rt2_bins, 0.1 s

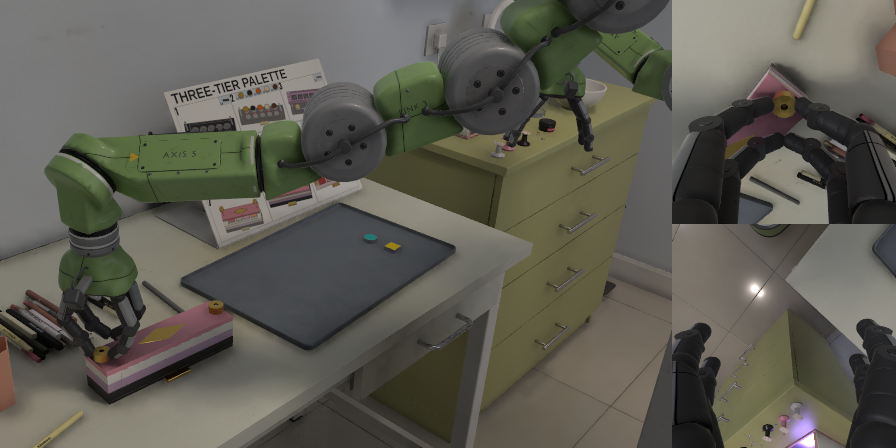R 436 -258 204, 0 0 -100, 60 80 0, 126, tips 18 -74 147, 18 74 147, -18 74 147, -18 -74 147. L 437 642 74, 5 -4 -100, 70 72 0, 16, tips 18 16 147, 18 -16 146, -18 -6 143, -18 7 143. Base. Camera -418 964 695, 69 -57 -44, -61 -79 6

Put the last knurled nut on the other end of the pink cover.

0 128 128 128 128 128 128 0 128 128 128 128 128 128 128 128 128 128 128 128 128 128 128 128 128 125 252 128 128 128 128 128 128 128 128 128 128 129 128 128 128 128
